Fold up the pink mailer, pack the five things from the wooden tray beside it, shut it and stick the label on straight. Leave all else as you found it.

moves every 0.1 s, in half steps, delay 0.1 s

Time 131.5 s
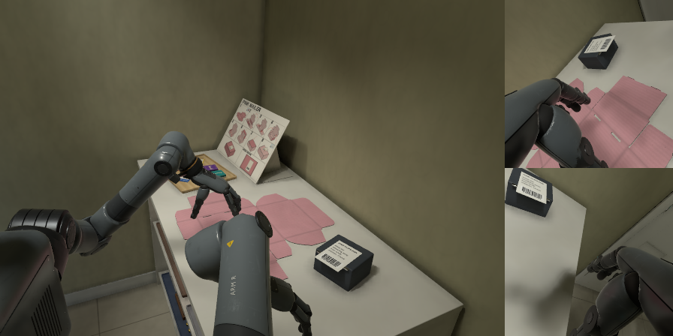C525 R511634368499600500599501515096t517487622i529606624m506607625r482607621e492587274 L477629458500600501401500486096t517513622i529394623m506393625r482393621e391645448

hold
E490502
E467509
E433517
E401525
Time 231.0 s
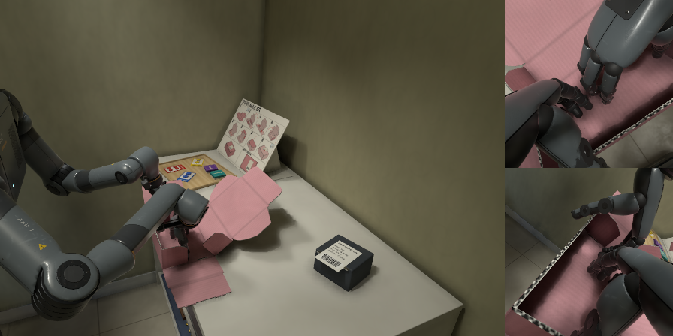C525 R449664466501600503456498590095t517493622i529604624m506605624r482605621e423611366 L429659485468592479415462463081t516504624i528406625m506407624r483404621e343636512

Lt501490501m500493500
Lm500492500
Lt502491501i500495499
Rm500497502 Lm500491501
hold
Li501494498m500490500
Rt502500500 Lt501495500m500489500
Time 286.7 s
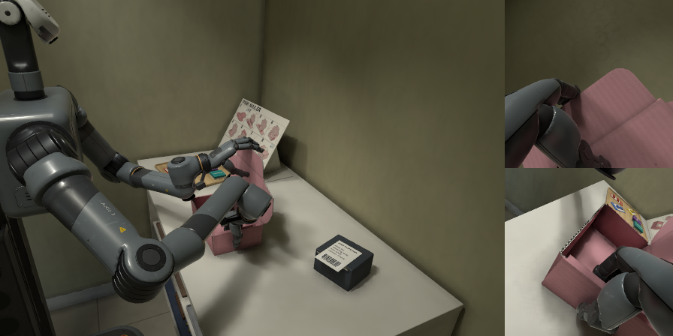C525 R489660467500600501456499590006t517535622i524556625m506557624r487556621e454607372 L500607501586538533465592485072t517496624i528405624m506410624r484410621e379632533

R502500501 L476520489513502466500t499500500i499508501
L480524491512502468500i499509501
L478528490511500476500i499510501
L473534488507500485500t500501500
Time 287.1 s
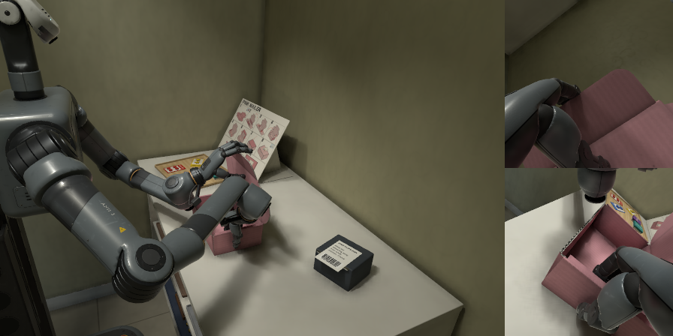C525 R489660467501600501456499590006t517535622i524556625m506557624r487556621e454607372 L494608498593514535487599493072t516496624i528405623m506410624r484410621e378631536

L472542489i499512502
L474548490t501500500i499513502
L476544491i499512502
Rt501509498 L474536490500500504500
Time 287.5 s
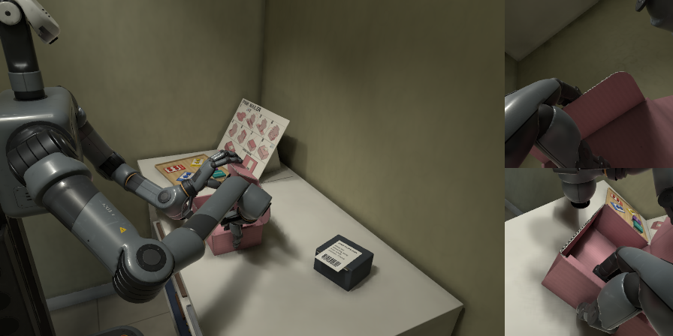C525 R489660467500600501456499590006t518535622i524556625m506557624r487556621e454607372 L488616495593512535490599495068t517497624i527414625m506410624r484410621e373633536

L467528491496500514500
L461522489493500521500
L463524490493498525500i499507500
L470528493492498527500
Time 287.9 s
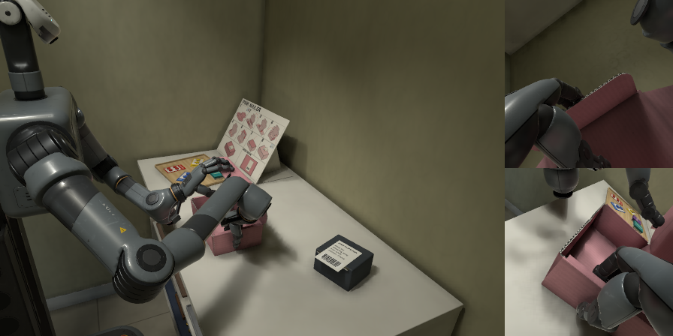C525 R489660466500600501456499590006t517535623i524557625m506557624r487556622e454607372 L480621492591525534477597491070t517496624i528410625m506409624r483409621e365635535

L484530497489498530500
L498526504487498534500r500501500
L514520513488498536500m500502501
L527518517488500536500m500505501
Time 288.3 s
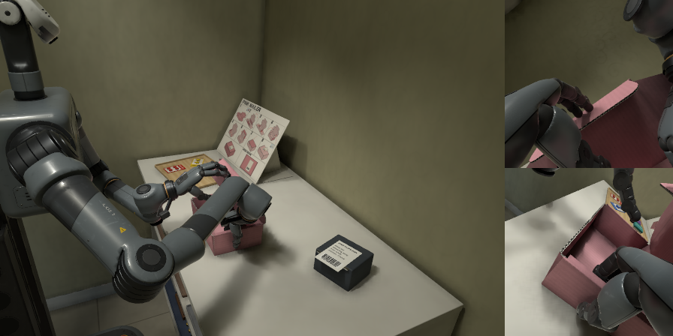C525 R489660467501600501456499590006t517535623i524557625m506557624r487556622e454607372 L479625492582547532456588483071t517496624i527412625m506405624r484410621e360638530

L523514513492500523500m500507501
L508506506496500509500i500502500m500507500
L501502503m500506500
Li501495500m500506500
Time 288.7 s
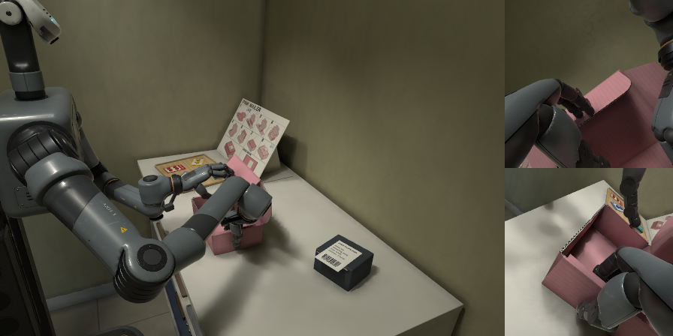C525 R489660467500600501456499590006t517535623i524557625m506557624r487556621e454607372 L481627493577556529447583480066t517496624i527417625m506409625r484410621e361638528

Li501494500
Li501494499
hold
hold
